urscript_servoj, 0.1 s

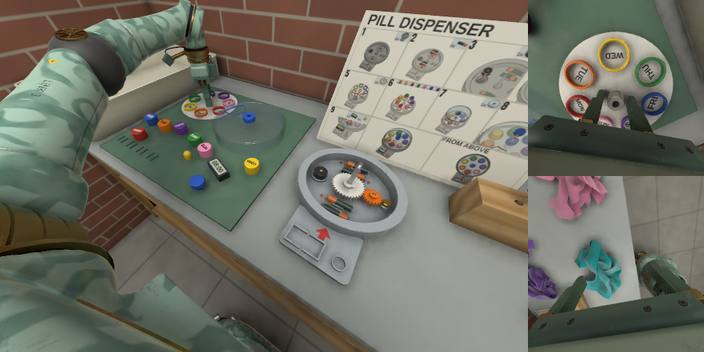R joints 43 140 -23 100 -80 110 -136, 360 -523 218, 0 0 -100, -100 -1 0, 110. L joints 123 50 -106 43 -116 112 -92, 648 524 28, 0 -1 -100, 74 67 0, 40. Torso joints 127. Base. Head 32 50. Camera 238 41 330, 54 34 -77, 53 -85 0
servoj([0.7592, 2.4366, -0.3982, 1.7446, -1.3935, 1.9188, -2.3756]) # right
rq_move(0) # right
servoj([2.1492, 0.8643, -1.8503, 0.7584, -2.0224, 1.9500, -1.5982]) # left
rq_move(163) # left
set_torso([0.127])
set_base([0.000, 0.000, 0.0000])
set_head([0.5565, 0.8736])

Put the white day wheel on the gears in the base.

servoj([2.1511, 0.8676, -1.8511, 0.7633, -2.0235, 1.9513, -1.5974]) # left
rq_move(255) # left
